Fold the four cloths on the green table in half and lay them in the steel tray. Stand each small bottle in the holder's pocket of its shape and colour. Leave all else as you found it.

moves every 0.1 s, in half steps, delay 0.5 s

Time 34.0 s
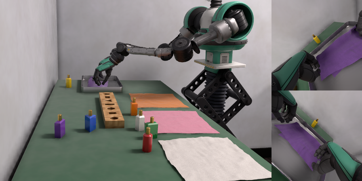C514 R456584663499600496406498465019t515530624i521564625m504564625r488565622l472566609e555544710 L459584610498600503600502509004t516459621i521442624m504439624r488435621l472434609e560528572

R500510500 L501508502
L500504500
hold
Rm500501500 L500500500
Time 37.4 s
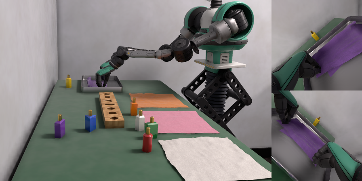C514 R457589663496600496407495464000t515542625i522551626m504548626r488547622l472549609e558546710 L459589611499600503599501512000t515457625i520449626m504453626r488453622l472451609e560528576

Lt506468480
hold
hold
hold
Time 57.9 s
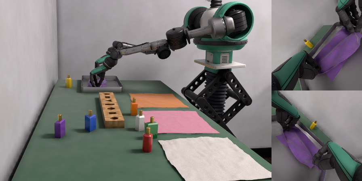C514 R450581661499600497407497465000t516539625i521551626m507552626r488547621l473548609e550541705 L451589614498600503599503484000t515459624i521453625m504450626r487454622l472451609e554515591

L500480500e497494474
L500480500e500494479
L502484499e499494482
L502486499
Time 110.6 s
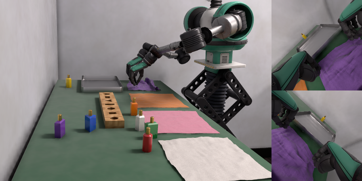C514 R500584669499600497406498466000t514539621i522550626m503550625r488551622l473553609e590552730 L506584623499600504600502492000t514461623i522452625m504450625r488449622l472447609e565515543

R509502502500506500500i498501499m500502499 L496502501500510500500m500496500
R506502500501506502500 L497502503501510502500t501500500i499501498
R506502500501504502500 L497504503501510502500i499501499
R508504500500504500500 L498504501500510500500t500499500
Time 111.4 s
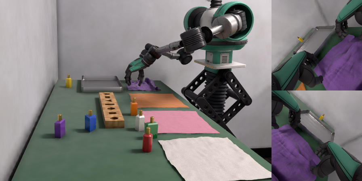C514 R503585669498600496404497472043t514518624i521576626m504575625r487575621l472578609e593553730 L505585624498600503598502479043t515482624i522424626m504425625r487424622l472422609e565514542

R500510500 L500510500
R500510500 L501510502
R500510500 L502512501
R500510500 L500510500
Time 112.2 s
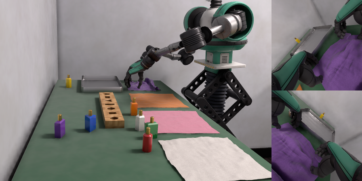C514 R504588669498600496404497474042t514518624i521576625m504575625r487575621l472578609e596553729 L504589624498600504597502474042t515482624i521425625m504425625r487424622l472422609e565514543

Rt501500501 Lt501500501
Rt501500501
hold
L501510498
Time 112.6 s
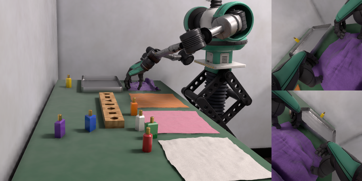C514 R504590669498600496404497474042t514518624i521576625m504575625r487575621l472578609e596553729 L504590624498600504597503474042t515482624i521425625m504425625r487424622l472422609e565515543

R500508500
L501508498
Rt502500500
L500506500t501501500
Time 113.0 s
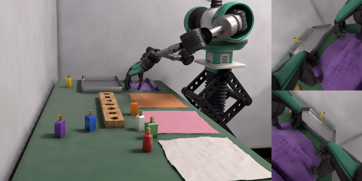C514 R504590669498600496404497474042t514518624i521576625m504575625r487575621l472578609e596553729 L504590624499600504597502474042t514482624i521425625m504425625r487424622l472422609e565515543

hold
Lt501502500
hold
Rt501504500i500495500m500496500r500496500l500496500 Lt501496500i500504500m500505500r500505500l500506500
Rt501505500l500495500 Li500505500
Ri500495500m500496500r500496500 Lt500495500i500505500m500505500r500505500l500506500
Ri500495500m500496500r500496500l500495500 Li500505500m500505500r500505500l500506500
Rt501505500i500495500m500496500r500496500l500495500 Lt501495500i500505500m500505500r500505500l500505500
Ri500494500m500496500r500496500l500495500 Lt501495500i500505500m500505500r500505500l500505500
Rt501506500i500494500m500495500r500496500l500495500 Lt501494500i500505500m500505500r500505500l500505500
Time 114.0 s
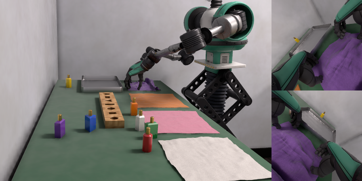C514 R504590669499600496404498474041t515518624i521575625m504574625r487575621l472577609e596553729 L504590624499600504597502474041t515481624i521426625m504426625r487425622l472423609e565516543

Rt501501500i501494500r500496500l500495500 Lt501498500i500505500m500505500r500505500l500505500
Ri501494500m500495500r500496500l500495500 Li500505500m500505500r500505500l500505500
Ri500494500m500495500r500496500l500494500 Li500505500m500505500r500505500l500504500
Ri500494500m500495500r500496500l500494500 Li500505500m500505500r500505500l500505500
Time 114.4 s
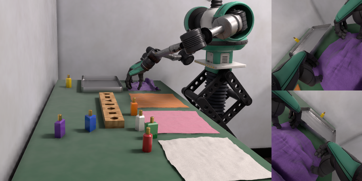C514 R505590669499600496404498474034t514519624i521568626m504569625r487569621l472570609e596553729 L505590624499600504597502474032t514480624i521432625m504433625r487432622l472432609e565516543

Ri500494500m500495500r500496500l501494500 Li500505500m500506500r500505500l500505500
Ri500494500m500495500r500496500l501494500 Li500505500m500506500r500505500l500505500
Ri500493499m500495500r500496500l500494500 Li500505500m500506500r500505500l500505500
Ri500493498m500495500r500496500l500494500 Li500506500m500506500r500506500l500505500
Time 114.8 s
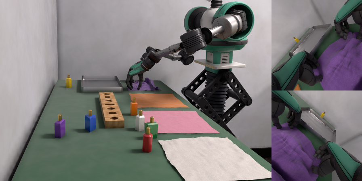C514 R505590669499600496404498474028t514519625i521560626m504564625r487564621l472564609e596553729 L505590624499600504597502474026t514479625i521439625m504439626r487439622l472438609e565515543

Rm500495500r500496500l500494500 Li500506499m500506499r500506500l501505500
Rm500495500r500496500 Li500506499r500505500l501504500
Rm500495500r500496500 Lt502481496i499506497m500503498
Rm500495500r500496500 Lt501493500i500501500m500501500l500501500
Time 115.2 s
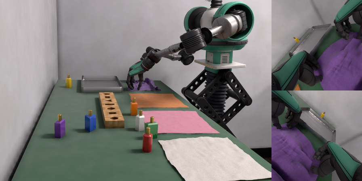C514 R504590669498600496404498474022t514519625i521554626m504558625r487559621l473557609e596553729 L505590624499600504597502474020t514480625i521445626m504446626r487445622l472444609e565515543

Rt502519497i499497499m501497499r500494500 Lt500490500i500499500l500501500
Rt503534491i498489495m501494496 Lt500497500i501498501m500499501
Rt505545482i497481490m501491494 Lt502481495i499507497m501505498
Rt504533485m501491496 Lt504467486i498513493m501508495
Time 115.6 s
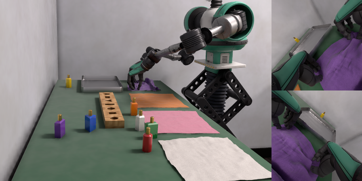C514 R504590669498600496404497474016t514519625i521547624m504552625r487554621l472549610e596553729 L505590624499600504597502474013t514480625i521451625m504453625r487452622l472450609e565515543

Ri499481490 Lt505463482i498517490m501510494
Rt505528486m501494498 Lt505467483
Rt505528485 Lm501506496
Rt506529485
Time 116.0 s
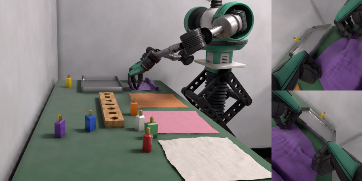C514 R504590669498600496404497474000t516533623i520544623m504547624r487548621l472549609e596553729 L505590624499600504597502474000t515470624i520456623m504454625r487453622l473451609e565516543

hold
Rt505529485
hold
hold
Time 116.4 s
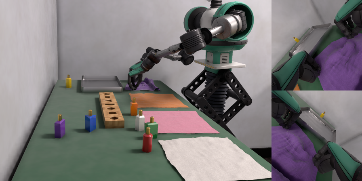C514 R504590669498600496404497474000t514540621i521545624m504542622r487547621l472549609e596553729 L505591624498600504597502474000t514460622i521455624m504457623r487453622l473451609e565516543

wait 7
R500502500
R500500500 L500498500
R500498500 L500494500
R500494500 L498492499
R500490500 L500490500
R500486500 L500486500
R500482500 L500482500i498517490m500503496r500496500l500498500
R500480500 L500480500i498516491l500496500
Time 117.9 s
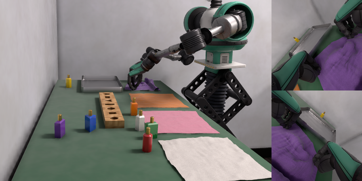C514 R504590669498600496404497474000t515541621i521546624m505542623r487547621l472549609e596553729 L505591624498600504597503474000t514460622i521454624m505457623r487453622l473451609e565516543

R500478500 L500478500
R500476500 L500476500t504479490i498514493m501503498
R500478500i498482490m499498497r500504500l500502500 L500478500t503488494i499509496m501500500
R500482500i498483490l500504500 L500482500t502496498i500504498m500498501
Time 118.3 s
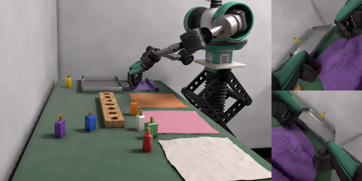C514 R504588669498600496404498474000t515541621i521547624m505542623r487547621l472549609e596553729 L504589624498600504597503474000t514460622i521454624m505457623r487453622l473451609e565515543

R500490500m500498497 L502490499t500504501i500499500m500497502
Rt504519491i498485493m501499499 Lt500506502i500498501m500497502
Rt502510495i499490495m501501500 L500500500t500505501
Rt501502499i499494498m500503501 Lt501497499i499503499m500501500
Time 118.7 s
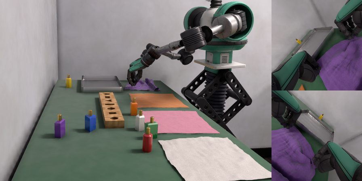C514 R504584669498600496404497474000t515541621i521547625m505542623r487547621l472549609e594553730 L504584624498600504597503474000t514458621i521452625m504455622r487449622l473448609e565513542

Rt500493501i499499500m499505502 Lt503481492i498512494m500505497
R500500500500498500500t499491501i499500500 L511498501500496500500t504469484i498518490m501509495e498494501
R500500500502496499500t499493501 L521494502500492500500t504474487i498515492m501507496
R498500501501492498500t500503499i500497499m500499500 L532492503499486498500t500507504i501496502m500496502
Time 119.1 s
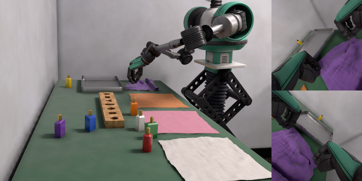C514 R504581669498600496404497474000t515544620i521549625m504544623r487551621l472552609e594553730 L505582624498600504597503474000t514462622i522451625m504451625r487449622l473447609e565512541

R498502501499490496500t502519493i500492496m501495498 L540490503501482496500t500507504
R496502501499488498500t500496502i501505502m500502501 L547490503501482496500t500505503
R499500502499488498500t500496502i500506502m500503501 L547490503501482496500t500500501
R499500502501488496500t501497502 L547490505501482496500
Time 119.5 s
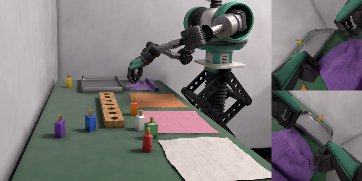C514 R504582669498600496404497473000t515538622i521549625m503549624r487551621l472553609e594552730 L505582624498600504597502475000t514457620i521452624m504453624r487449622l473447609e565511541

R498502501501490496500t501501501 L547490505499482498500t501497500i500501500e497504505
R498502501499490498500 L547492505499482498500e496504507
R496502501499490498500t500502501i500499500 L545496504501484496500t501497501e500508506
R496504501t500502500 L545502506501490496500t501495498i499505498m500502499e502510506
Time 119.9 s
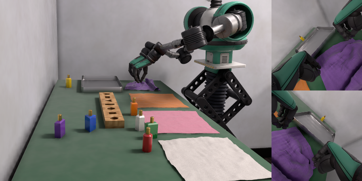C514 R504582670500600497406499467000t514539621i523546624m504548624r487551621l472553609e592551731 L514580624500600504599500487000t514462624i522448626m504449625r487449622l473447609e566513540

R498506501t500503500 L546510508499496498500t503480491i498513494m501506496
R499506502t501504500i499499499 L546514508t503479490i498513494m501507496
R499506502 L545514506t502486494i499509496m500504498
R499506502t500504500 L539516505t501496499i499504499m499501500
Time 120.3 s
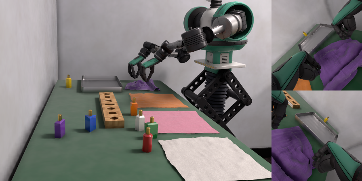C514 R504582670503600497409502458000t514537624i522552626m504550625r487551621l472553609e589550733 L525578625502600504600498502000t514460624i522448626m504449626r487449622l473447609e566515541

R498508501t501509497i499494498m501497499 L531516506t501501500i499501500m499500500
R498510501t502514494i499491496m501496498 L520518503
R500510500t501505498i500495498m500498499 L506518500
R500512500t501501500i500497499m500499500 L500520500t501499499e499502502
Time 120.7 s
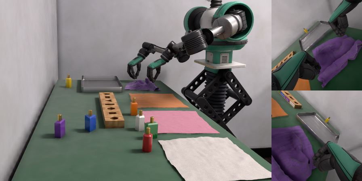C514 R503583670504600497410502457000t515539624i522551626m504550625r487551621l472553609e589549733 L534579627503600504600497505000t514456623i522450625m505451624r487449622l473447609e567517542

R500512500t501501500 L498520499m501501500
R500512500 L496518499
R500510500 L496518499
R500510500m500500499 L498518501t501492497i500507497m500503499r500504500l500504500
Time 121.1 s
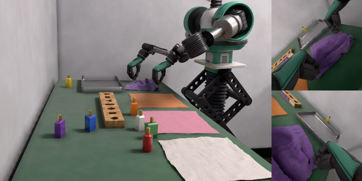C514 R503585671504600497410502457000t514542623i521551625m504550625r487551621l472553609e590550733 L540583628503600504600497505000t514458623i521449626m503450625r487449622l473447609e568520542

R500512500t501509497i499493498m500498499r500496500l500496500 L498518499t503478491i498515494m500507497
R500510500t503523490i498485494m500494497 L498514499t506466482i497521490m501510495
R500506500t506534481i498478490m501490495 L498510501t506466481i496519490
Rt506534480i499478489 L498508501t506468482
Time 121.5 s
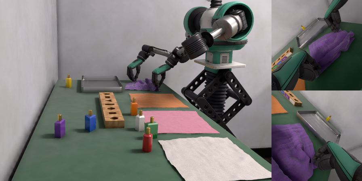C514 R503588671504600497410502457000t514541624i521551625m504549625r487551621l472553609e590550733 L540587627503600504600497505000t514459623i521450626m504451625r487449622l473447609e568521543

R500504500i501477489m501491495 Lt506468482m498509495
hold
Li496521489
Rt505532481
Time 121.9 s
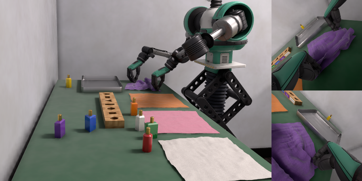C514 R503590670504600497410502457000t513543623i518551625m504548624r487548621l472549610e591550732 L539591627503600504600497505000t514455622i522454624m506452625r487453622l472451609e569523543

hold
R498504499 L502506501i496521489
R492504500 L505506503
R485504500 L509506504
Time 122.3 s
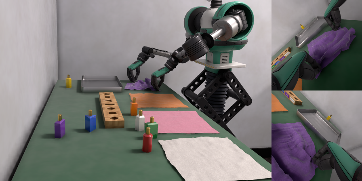C514 R502590671503600497410502457000t515544623i521550625m507548624r487547621l472549610e591550732 L539591627503600504600497505000t515455622i522452625m507453624r487453622l472451609e569523543

R480504502 L512506505
R478504502 L514506506
R478504502 L514508506
R480504502 L514508504
R480504502 L516508504
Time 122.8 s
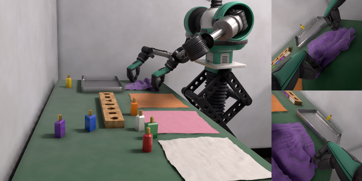C514 R502590671504600497410502457000t515544623i521550625m507548624r487547621l472549609e590550732 L539591627502600504600498505000t515455622i522452625m507452625r487453622l472451609e569523543

R478504502 L516508504
R478504502 L516508504e497500505
R478504504 L516508504
R478504504 L516508504
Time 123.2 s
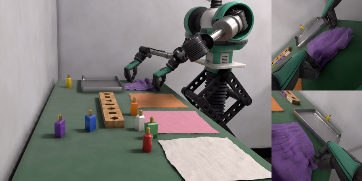C514 R497590671504600497410502457000t515544623i521550625m507548624r487547621l472549609e587551731 L541591628502600504600498505000t514454622i522452625m507450625r487453622l472451609e569524544

R478504502 L516508506
R478504502 L516506506
R478504502 L516506504
R480504502 L514508504
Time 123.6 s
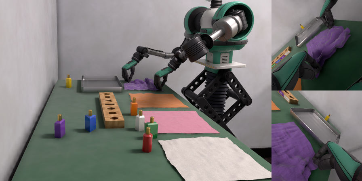C514 R493590671504600497410502457000t515544623i521550625m507548624r487547621l472549609e584551729 L544591629502600504600498505000t514454622i522452625m507450625r487453622l472451609e569524544

R480504502 L514508504
R478504502 L514506504
R482504501 L513506502
R486504502 L509508504
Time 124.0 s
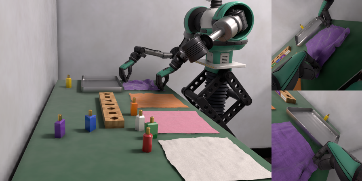C514 R489590672504600497410502457000t515544623i521550625m507548624r487547621l472549609e581551728 L546591630502600504600498505000t514454622i522452625m507450625r487453622l472451609e569525545

L507508502
hold
hold
hold
